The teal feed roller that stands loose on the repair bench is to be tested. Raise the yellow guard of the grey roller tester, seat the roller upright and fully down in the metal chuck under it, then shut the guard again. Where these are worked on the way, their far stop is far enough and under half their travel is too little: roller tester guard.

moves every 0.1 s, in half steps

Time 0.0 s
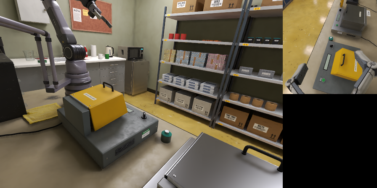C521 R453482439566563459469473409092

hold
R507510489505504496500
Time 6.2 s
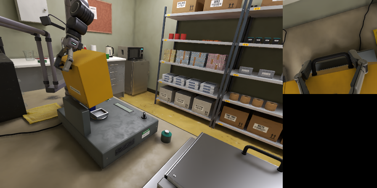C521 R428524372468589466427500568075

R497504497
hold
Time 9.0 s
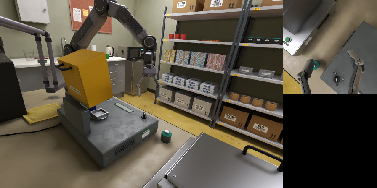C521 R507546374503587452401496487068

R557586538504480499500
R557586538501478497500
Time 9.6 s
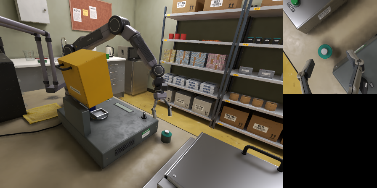C521 R527577387518588457408499460068

R521552512501488497500
R510528503
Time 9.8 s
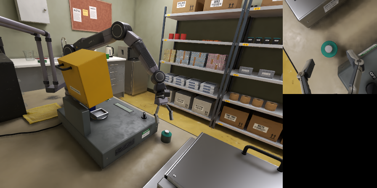C521 R530583389521589458410500455068

hold
R500500500
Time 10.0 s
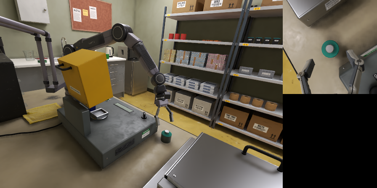C521 R530584389521588458411500455068

hold
R501504497
R505526490
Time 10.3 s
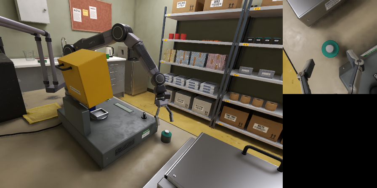C521 R530584389521588458411500455068

R508550480
R510558480
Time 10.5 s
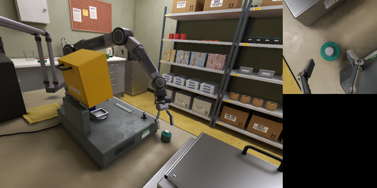C521 R531590386521588458411500455068

R509554482500500500462
R504534488
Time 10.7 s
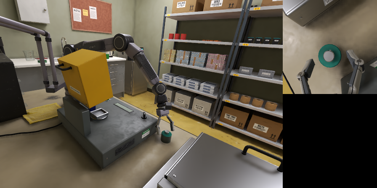C521 R532596384521589458411500455067

R501514496
hold
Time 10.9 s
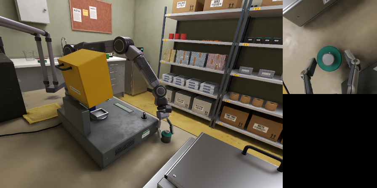C521 R532598384521589458411500455055

hold
R499500498
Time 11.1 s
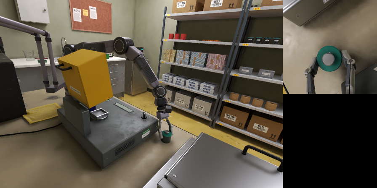C521 R532598384521588458411500455047

hold
hold
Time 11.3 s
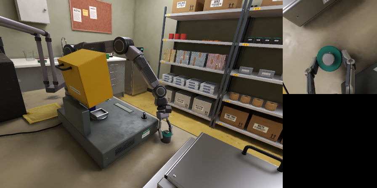C521 R532598384521589458411500455047

hold
R498474501
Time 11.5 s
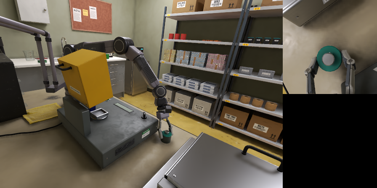C521 R532598384521589458411500455047

R496446499500504500500
R486424490500514500500
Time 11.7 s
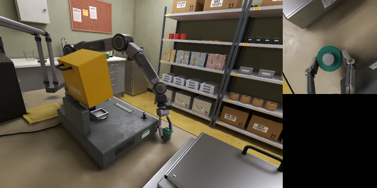C521 R532592384521588458410500456047

R472412480499524498500
R455412479499528498500
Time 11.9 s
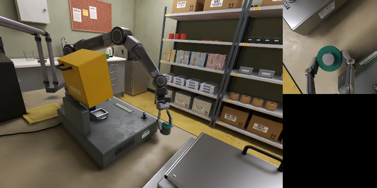C521 R529583382517588456407501464047

R439420487498530501500
R424434500499530503500
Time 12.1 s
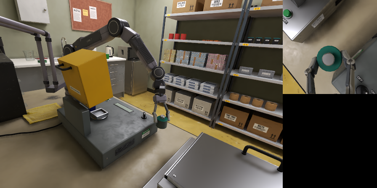C521 R522574380513588454403501475047

R415446512501530502500
R411456524501528502500
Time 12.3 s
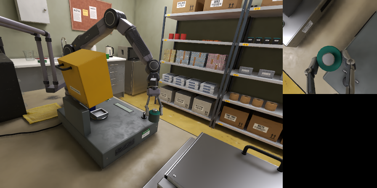C521 R513568382507588453401500486047

R409466531500528500500
R407474538500528500500
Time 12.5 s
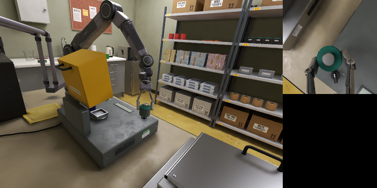C521 R502564385502588453400500497047

R407482542502526499500
R407488542500526500500
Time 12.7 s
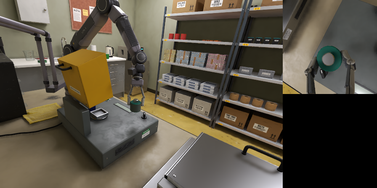C521 R492562390498588453400501507047

R404494541501526502500
R403500537501526502500
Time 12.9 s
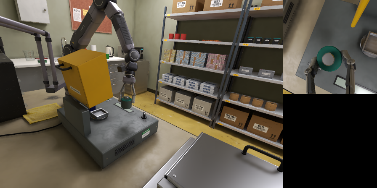C521 R482561394493588454401501517047

R403506531499528503500
R402516523498530501500
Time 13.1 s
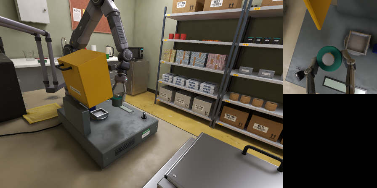C521 R471562398487588455404500527047

R405522513500528500500
R425522504502520499500
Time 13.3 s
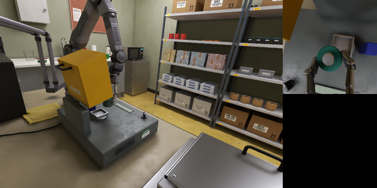C521 R460564400483588456407500537047

R451520498502512499500
R473512496
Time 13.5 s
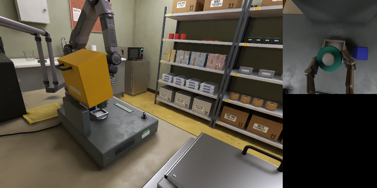C521 R454566400481588458409500542047

hold
hold
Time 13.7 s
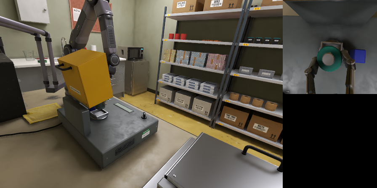C521 R453567399480589458409500542047

hold
hold
R497506492
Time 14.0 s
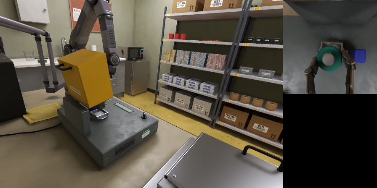C521 R453567399480589458409500542047

R495512485
R496516489500502500500
